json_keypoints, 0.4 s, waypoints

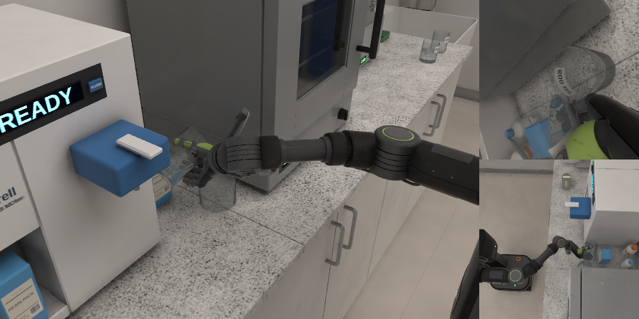R 736 5 185, 99 15 2, 8 -41 -91, 74, tips 16 4 114, 25 95 110, 6 93 114, -12 93 112, -28 91 94. Camera 117 624 747, 50 -67 -56, -81 -59 -1
{"arm": {"points": [617.3, -13.5, 182.8, 732.1, 23.9, 227.5, 739.6, -14.3, 142.3], "thumb": [15.9, 4.4, 114.1], "index": [24.5, 95.2, 110.4], "middle": [6.2, 93.2, 114.4], "ring": [-11.6, 92.8, 111.5], "little": [-28.2, 91.1, 93.8]}}

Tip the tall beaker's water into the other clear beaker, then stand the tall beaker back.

{"arm": {"points": [616.0, -17.8, 181.3, 729.8, 9.1, 229.2, 739.0, -10.6, 153.3], "thumb": [17.9, 32.4, 113.1], "index": [24.5, 88.2, 112.4], "middle": [6.2, 83.3, 114.4], "ring": [-11.6, 89.8, 111.5], "little": [-28.2, 91.1, 94.8]}}
